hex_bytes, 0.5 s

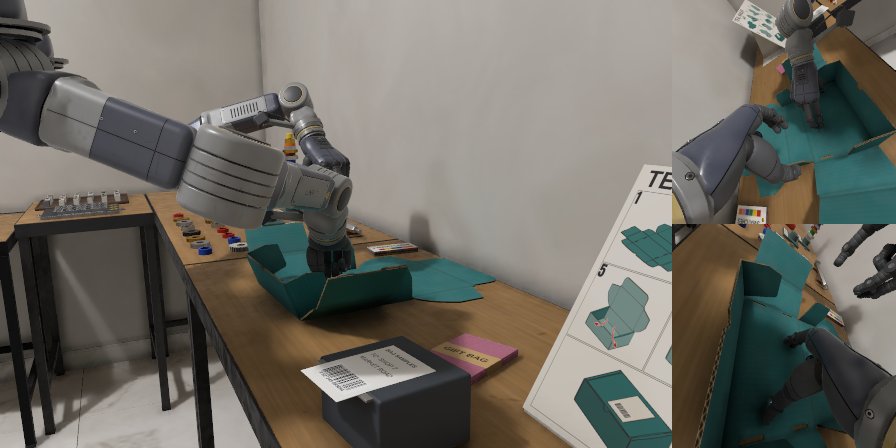R -34 322 992, 1 100 5, 0 -5 100, 96, tips 14 -18 120, 23 106 124, 7 109 125, -10 40 66, -22 39 60. L -33 185 1143, -1 100 -5, -57 4 82, 63, tips 15 -9 125, 23 -86 125, 7 -87 125, -10 -40 66, -22 -38 60. Base. Camera 1095, -1 20 98, 100 3 0

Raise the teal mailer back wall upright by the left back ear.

7FD7FD8018008008000008008008008008008007F87E58068008008008008008006CE81585478F83C9188C97FF7C68018008528017FF858801800800800800800800800800800
